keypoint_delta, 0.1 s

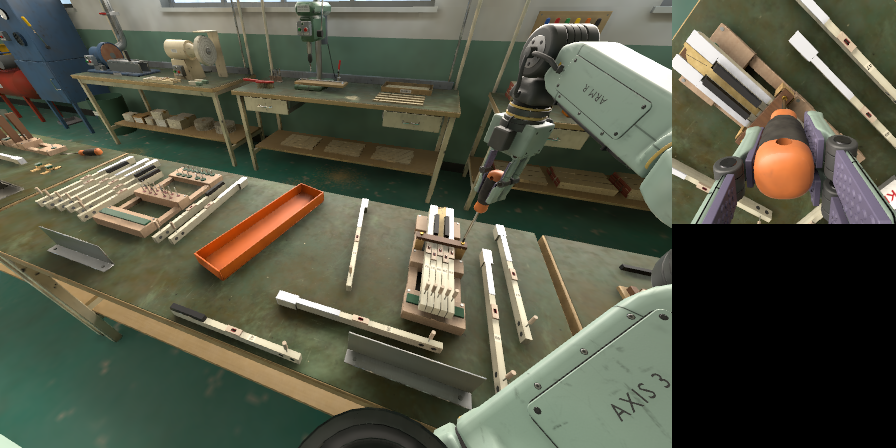R 334 295 456, 0 100 0, 40 0 -92, 31. Base. Camera 539, 0 66 76, 100 0 0

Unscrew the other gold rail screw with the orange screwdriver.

R500500498525500494475500506 B500500500
